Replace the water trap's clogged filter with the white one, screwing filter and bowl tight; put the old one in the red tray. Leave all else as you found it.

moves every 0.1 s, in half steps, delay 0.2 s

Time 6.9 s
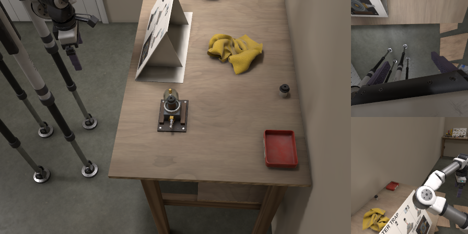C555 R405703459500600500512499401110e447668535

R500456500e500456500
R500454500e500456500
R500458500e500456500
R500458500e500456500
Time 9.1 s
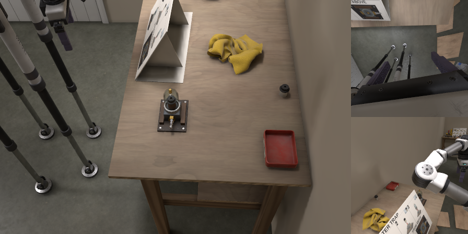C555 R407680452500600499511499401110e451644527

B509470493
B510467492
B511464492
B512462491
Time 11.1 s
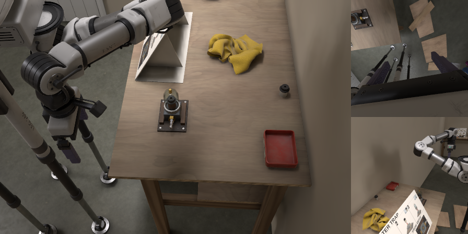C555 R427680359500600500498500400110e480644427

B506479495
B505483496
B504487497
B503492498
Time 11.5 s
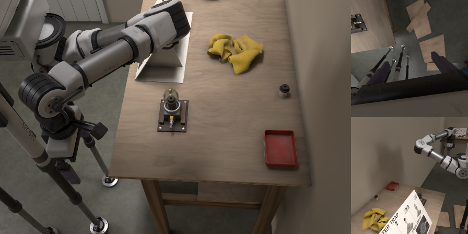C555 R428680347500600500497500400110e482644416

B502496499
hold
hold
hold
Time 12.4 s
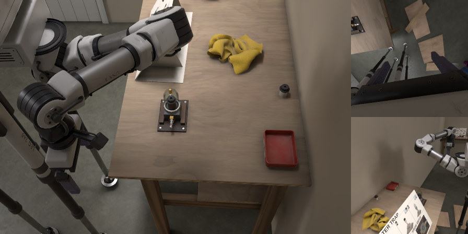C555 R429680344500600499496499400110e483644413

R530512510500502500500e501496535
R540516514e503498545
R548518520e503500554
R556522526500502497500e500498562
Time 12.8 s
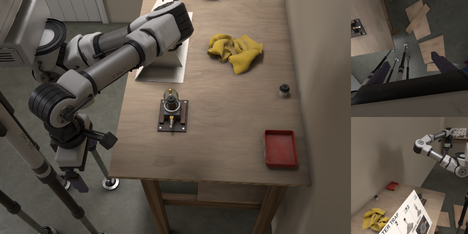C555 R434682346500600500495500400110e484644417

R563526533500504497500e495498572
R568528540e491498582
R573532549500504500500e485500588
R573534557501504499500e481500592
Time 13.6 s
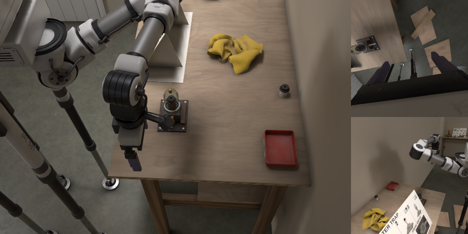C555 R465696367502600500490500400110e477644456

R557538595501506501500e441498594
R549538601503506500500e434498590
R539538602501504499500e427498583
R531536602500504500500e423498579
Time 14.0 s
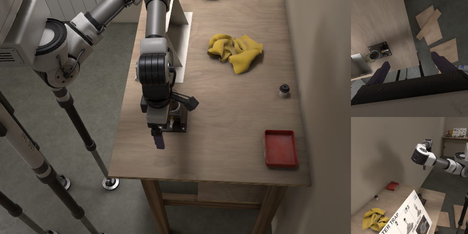C555 R478705388502600501485501401110e465644477

R521534601501506501500e422498572
R512534598501506501500e422498560
R505532591500506500500e420498553
R501528583499504501500e423498545
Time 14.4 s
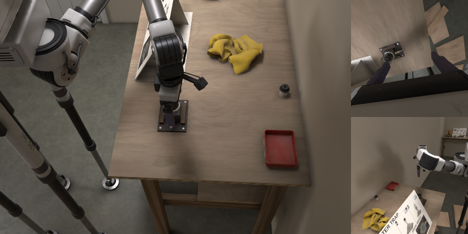C555 R482713410501600501481501402110e448645493

R495526578499504501500e428496535
R491522568500504500500e433498529
R488520559500504500500e443500522
R490516549e452498517
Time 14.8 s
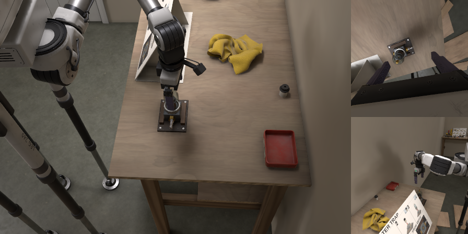C555 R482718426500600500478500402110e435644500

R490512538500502500500e462500513
R491510528500502500500e470498507
R496506518
R499502510
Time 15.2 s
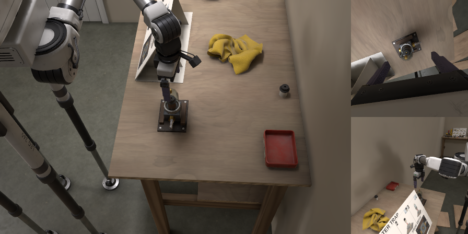C555 R479721436500600500476500403110e422644504

hold
hold
R496518504500512500485e503530511
R494538508500524500466e504562521
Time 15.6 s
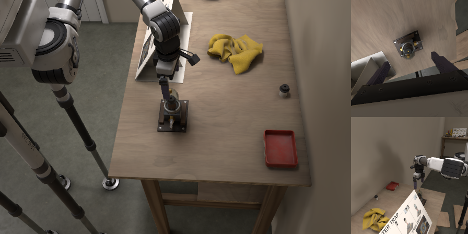C555 R479722438500600500476500403110e421644505

R494566511500532500500e506570523
R494584511500538500500e507560516
R496590507500540500500
R497586503500538500481
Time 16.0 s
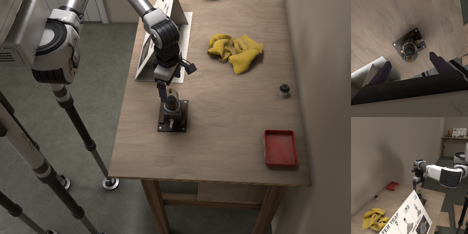C555 R478732440500600500458500409094e422655508

R499566499499530499500
R499544499499522499500
R500520500500512500500
R500506500
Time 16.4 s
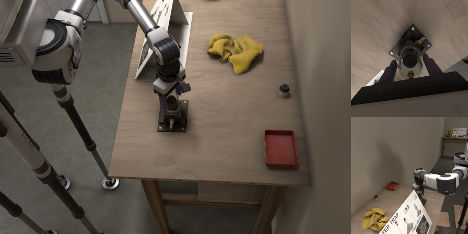C555 R477750440500600499435500424068e425666510

hold
R500500500501500499473
hold
hold
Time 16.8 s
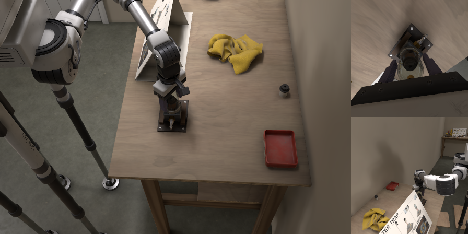C555 R477751440500600500434500425068e426666510

hold
hold
hold
R503498503500492500500
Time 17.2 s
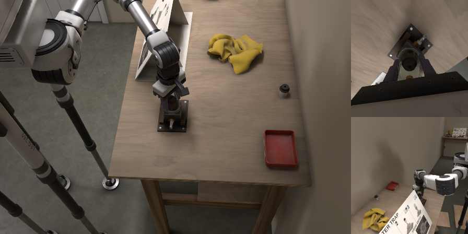C555 R477751440500600500434500425051e426666509

R503498503500452500500
R503498503500410500500
R503498503500390500500
R503498503500386503500
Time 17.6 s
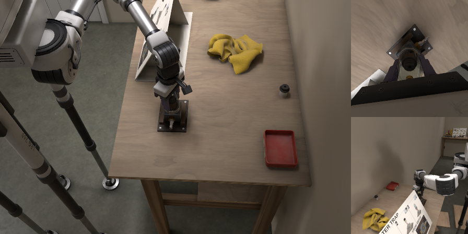C555 R477751440500600500452500412051e426666509

R503498503500386503500e496516504
R503498503500386503500
R503498503500386503500
R503498503500388503500
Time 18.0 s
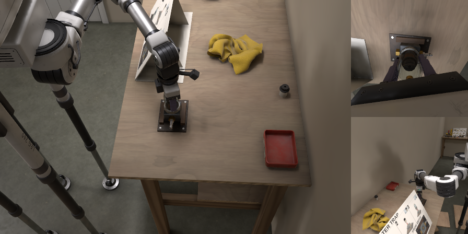C555 R477751440501600500533500406051e425668510

R503498503500388503500e497516503
R503498503500386503500
R503498503500386503500
R503498503500386503500
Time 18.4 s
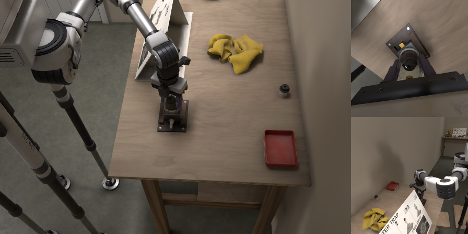C555 R477751440501600501596499471051e425672510

R503498503500386503500e496520504
R503498503497386503500
R503498503497388503500
R503498503497388503500
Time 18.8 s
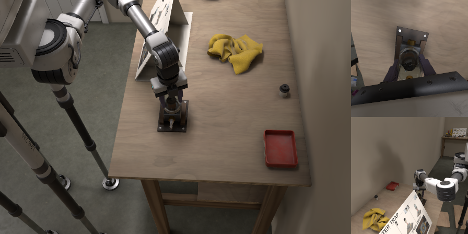C555 R477750440501600501586499552051e424675511

R503498503497386503500
R501498501497386503500
R501498501497386503500e494520503
R501498501497386503500
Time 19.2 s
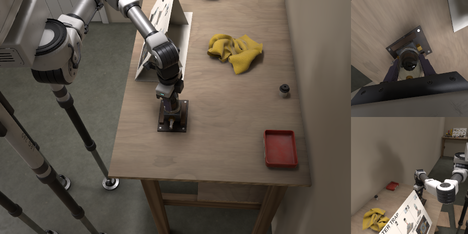C555 R477750440501600501530499596051e424676511

R501498501497386503500
R501498501497388503500e493522501
R501498501499388501500
R501498501499386501500
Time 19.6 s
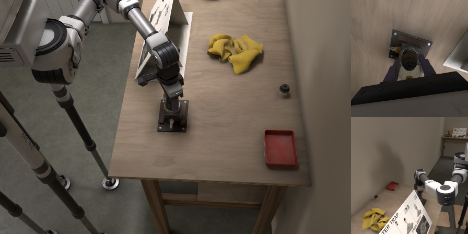C555 R477750440500600501440499580051e423681511

R501498501497386500500e490528499
R503498500497394500500
R504498501497434500500
R504498501497476500500
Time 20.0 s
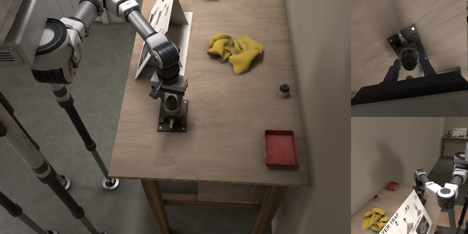C555 R477750440500600501401500511051e422686511

hold
R504498501497498500500
hold
R504498501497500500510
R504498501497500500509
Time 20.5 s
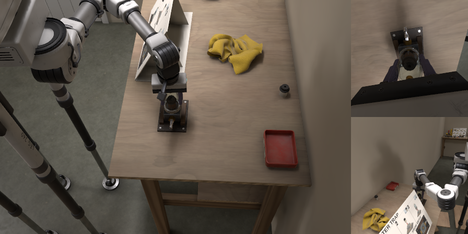C555 R477750440500600501400500501051e422686511

hold
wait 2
R499500499
R499500499500508500500
R500500500500544500500
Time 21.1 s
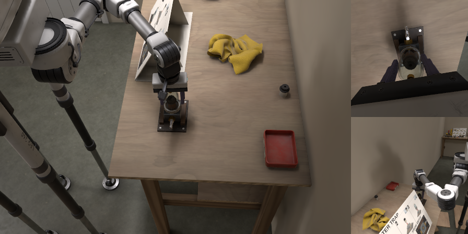C555 R478750441500600500400500501060e422686511

R500500500499582499500
R499500499499600499500
R497500500500604500500e501488501
R500500500500606500500
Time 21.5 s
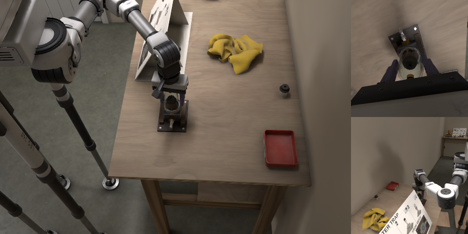C555 R478750440500600500405500532060e422684511

R500500500499604499500
R500500500499604499500
R500500500500604500500
R500500500500604500500
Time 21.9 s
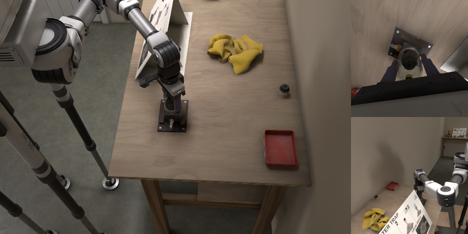C555 R477750440500600500455500589060e423681511

R500500500499606499500e500486500
R499500499499606499500
R499500501499604499500
R500500500500604500500e501490501
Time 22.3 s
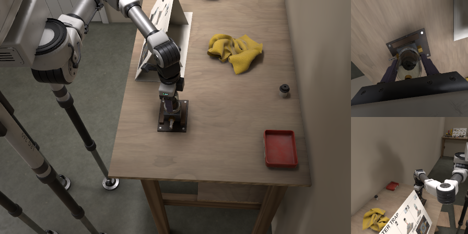C555 R478750440500600500532500595060e424677511

R500500500500604500500
R499500499499604499500
R500500500499604499500
R500500500499604499500e501490499
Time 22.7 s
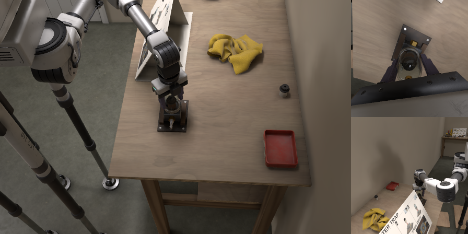C555 R477750440500600500589500545060e424674511

R500500500500604500500
R500500500500606500500
R500500500499606499500e499492499
R500500500499604499500
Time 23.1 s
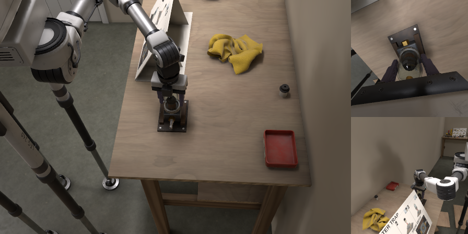C555 R477750440500600500595500469060e425671510

R500498500500604500500
R500498500500604500500
R500500500499598499500
R500500500499562499500
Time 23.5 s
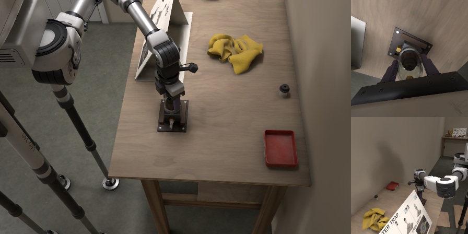C555 R477750440500600500545500411060e425669510

hold
hold
R500502500500500500481
hold
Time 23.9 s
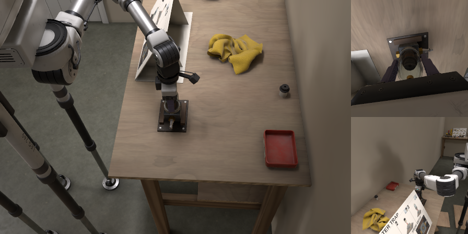C555 R477750440500600500499500400060e425667510

R500500500
hold
hold
hold
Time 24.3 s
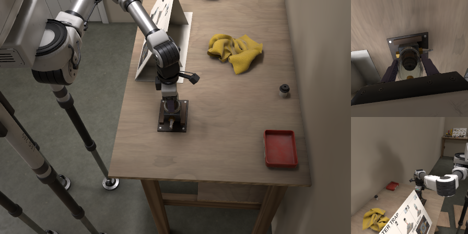C555 R477750440500600500499499400052e425667510

R500500500500492500500
R500500500500454500500
R500500500500412500500e496516504
R499500501501392501500
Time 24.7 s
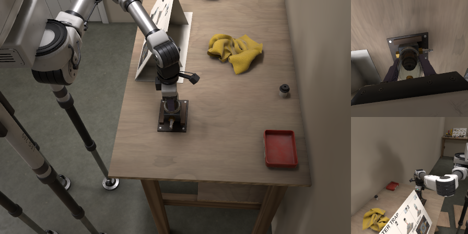C555 R477750440500600500501500400051e425667510

R499500501501390501500
R499500501501388501500
R499500501500388503500
R499500501500388503500
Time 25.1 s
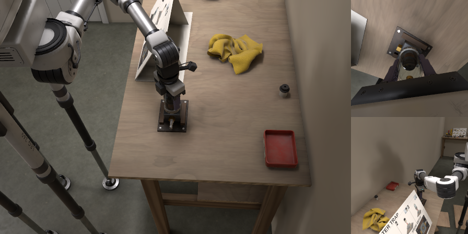C555 R477750440501600500575499434051e424670510

R500500500500388503500e500516503
R500500500500390503500
R500498500500390503500
R500498500499388504500
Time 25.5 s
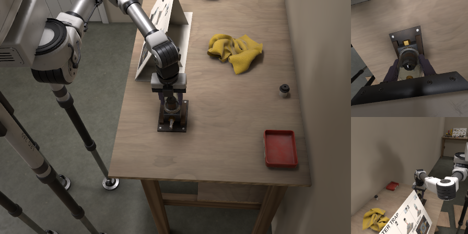C555 R477750440501600500600499501051e424672511

R500498500499388504500
R500498500499388504500e496520501
R500498500499388504500
R500498500497388503500
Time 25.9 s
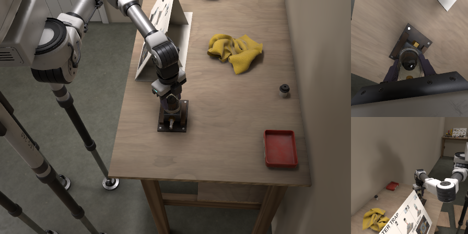C555 R477750440501600501566499575051e424675511

R500498500497390503500e496516504
R500498500497390503500
R500498500497388503500
R500498500497388503500e491526503
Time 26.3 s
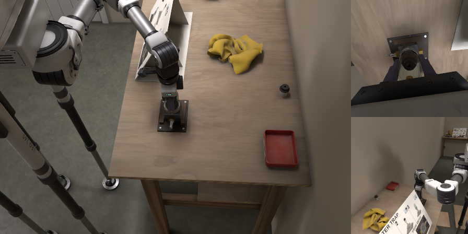C555 R477750440501600501490499599051e423678511

R500498500497396503500
R500498500496434501500
hold
hold
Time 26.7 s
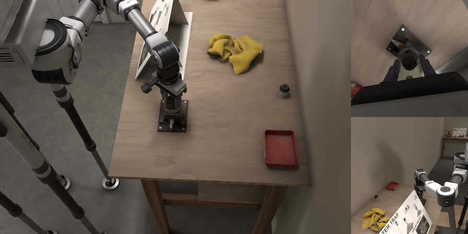C555 R477750440500600501417500556051e423683511

R500498500497500500500
hold
hold
R500498500497502500510
R500498500497502500509
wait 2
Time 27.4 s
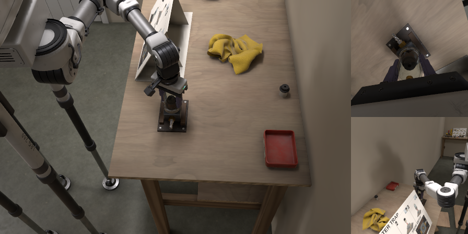C555 R477750440500600501414500552051e423683511

R500500500
hold
R500500500499508501500
R500500500499544501500
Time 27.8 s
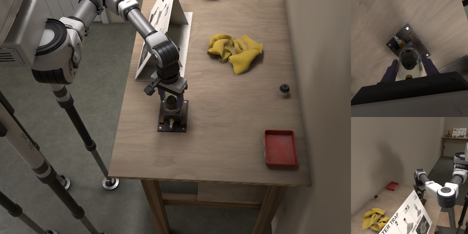C555 R477750440500600500415500552060e422683511

R500500500500582500500
R500500500500600497500
R499500499499604499500
R499500499500606500500
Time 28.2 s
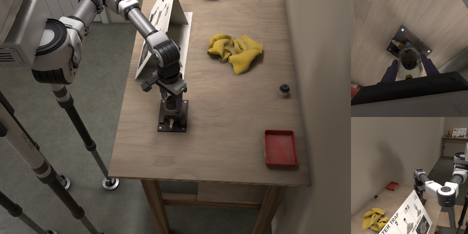C555 R477750440500600500443500582060e423680511

R500500500500606500500e503492500
R500500500499604499500
R500500500499604499500
R500500500500604500500
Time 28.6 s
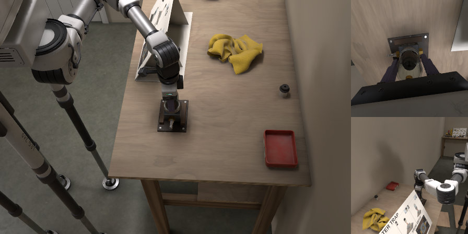C555 R477750440500600500508500600060e424678511

R500500500500604500500
R500500500499604499500
R500500500499604499500e500492500
R500500500500604500500
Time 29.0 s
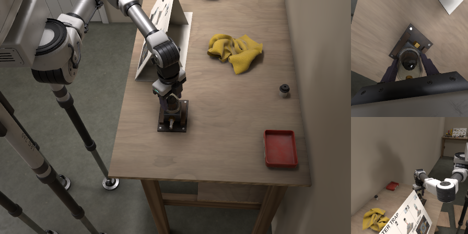C555 R477750440500600500576500565060e424674511

R500500500500606500500
R500500500499606499500
R500500500499604499500e497494500
R500500500500604500500
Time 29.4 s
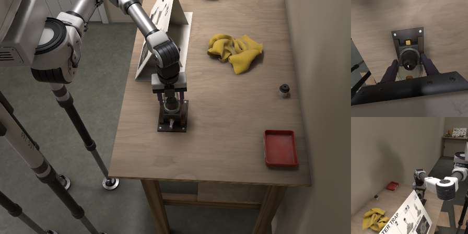C555 R477750440500600500598500482060e425670510

R500500500500604500500
R500498500499604499500
R500500500499604499500
R500500500500604500500
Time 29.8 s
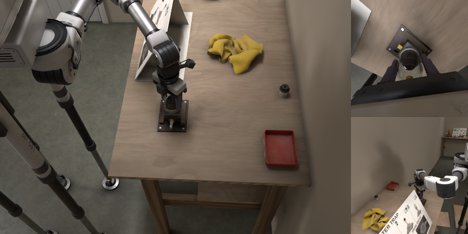C555 R477750440500600500565500424060e425669510

R500500500500606500500e503496500
R500500500499606499500
R500500500499596499500
R500500500500560500500
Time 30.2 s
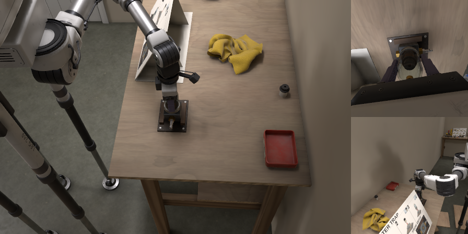C555 R477750440500600500482500402060e425667510

R500500500500522500500
hold
R500500500501500499481
hold
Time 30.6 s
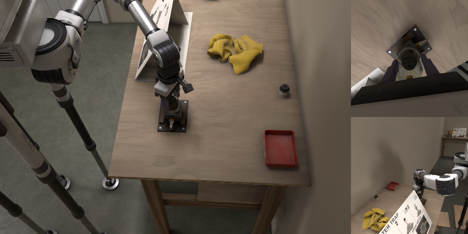C555 R477750440500600500448500415060e426666510

R500500500500500500500
hold
hold
hold
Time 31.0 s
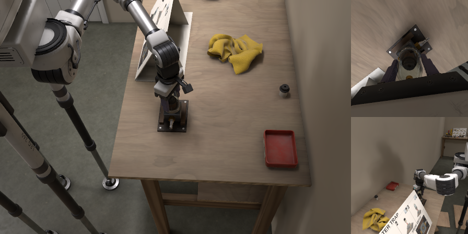C555 R477750440500600500448500415060e426666510

hold
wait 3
R500500500500454500500
R500500500501408501500
R500500500501390501500e499514504
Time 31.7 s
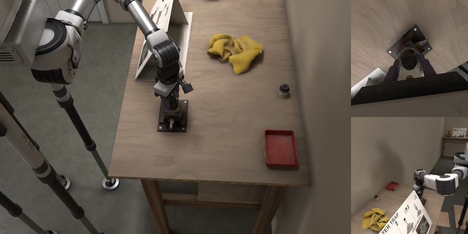C555 R477750440500600500448500415051e426666510

R500500500500388503500
R500500500500388503500
R500500500500388503500
R500500500500388503500
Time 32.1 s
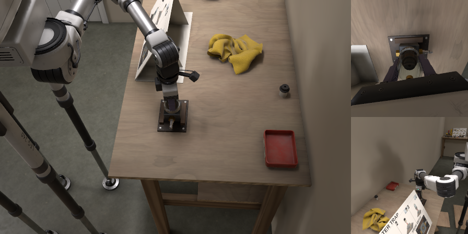C555 R477750440501600500520500402051e425668510

R500500500500388503500
R500500500500388503500
R500500500499390504500e497516503
R500500500499390504500
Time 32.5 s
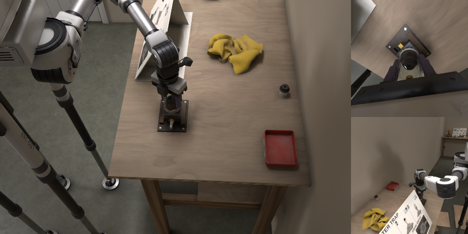C555 R477750440501600501586499450051e425670510

R500500500499388504500
R499500499499388501500
R499500499497388503500e494518503
R499500499497388503500
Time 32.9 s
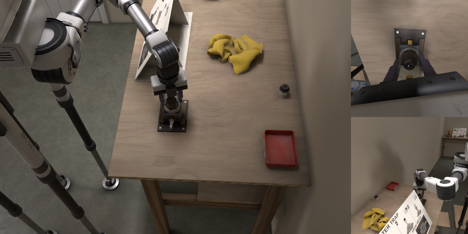C555 R477750440501600501592499540051e424673511

R499500499497388503500
R499500499497390503500e494520503
R499500499497390503500
R499500499497388503500
